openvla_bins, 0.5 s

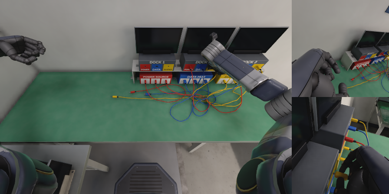R 393 -164 689, 2 15 99, 100 3 -3, 2, tips 16 35 106, 18 59 109, 6 45 63, -10 43 56, -22 42 51. L -384 -145 436, 81 46 36, -19 79 -58, 12, tips 18 -28 107, 17 -66 108, 6 -43 74, -10 -40 66, -21 -39 59. Base. Head 0 54. Camera 1408, 0 -59 -81

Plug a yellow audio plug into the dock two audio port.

129 138 122 128 125 124 15 128 127 128 128 130 128 128 128 132 128 127 130 128 127 129 128 128 128 128 128 128 31 128 128 128 128 128 128 128 128 128 128 128 128 128 128 128 128 128 128 128 128
